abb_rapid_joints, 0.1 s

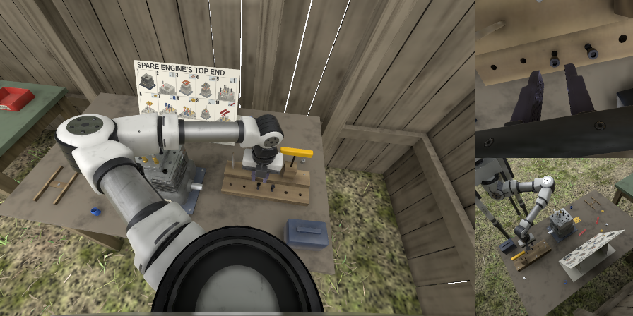R joints -52 93 103 131 97 78 111, 591 -73 99, 0 0 -100, -16 -99 0, 26. Torso joints 661. Base. Head 0 54. Camera 243 0 693, 59 0 -81, 0 -100 0
MoveAbsJ [-52.5,92.6,103.2,130.6,96.8,78.4,110.9], vmax, fine, tool0;
g_MoveTo 25.9;
Set_torso [661.4];
Set_base [0.0,0.0,0.0];
Set_head [0.0,54.1];

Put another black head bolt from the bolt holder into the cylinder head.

MoveAbsJ [-51.7,91.0,106.3,129.7,99.9,76.9,109.9], vmax, fine, tool0;
Set_base [-0.1,0.2,0.0];
